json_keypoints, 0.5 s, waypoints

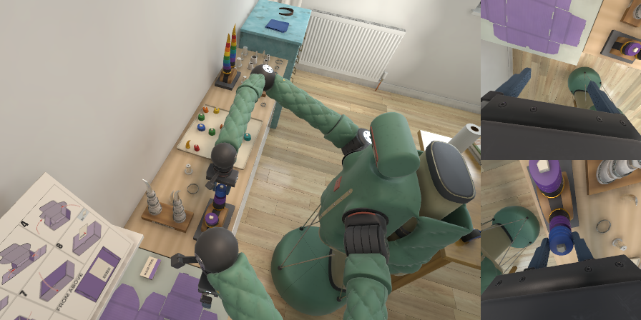R 625 145 183, 0 0 -100, 100 -5 0, 44. L 544 524 348, 0 0 -100, 0 -100 0, 110. Base. Camera 502 732 1102, 7 -63 -77, -97 -23 10
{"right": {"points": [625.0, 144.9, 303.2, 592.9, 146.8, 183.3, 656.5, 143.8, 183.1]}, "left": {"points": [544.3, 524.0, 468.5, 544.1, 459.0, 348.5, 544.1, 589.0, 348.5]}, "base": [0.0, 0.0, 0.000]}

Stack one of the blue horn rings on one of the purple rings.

{"right": {"points": [624.9, 144.3, 283.6, 597.7, 146.1, 163.6, 651.6, 143.6, 163.5]}, "left": {"points": [544.2, 523.7, 468.8, 543.9, 458.7, 348.8, 543.9, 588.7, 348.8]}, "base": [0.0, -0.1, 0.000]}
